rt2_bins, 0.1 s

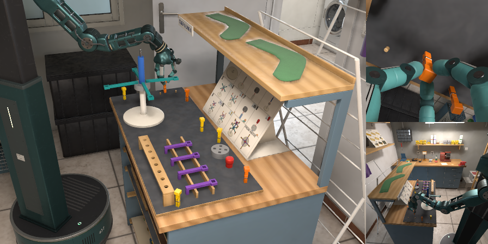R 312 -499 101, 0 -1 -100, -69 73 -1, 16, tips 0 -14 151, 15 9 152, -15 9 152. Base. Camera -1132 -1275 834, 78 37 -51, 43 -90 1

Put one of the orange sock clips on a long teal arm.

0 121 132 144 128 128 128 252 128 128 128 128 128 128 128 128 128 128 128 128
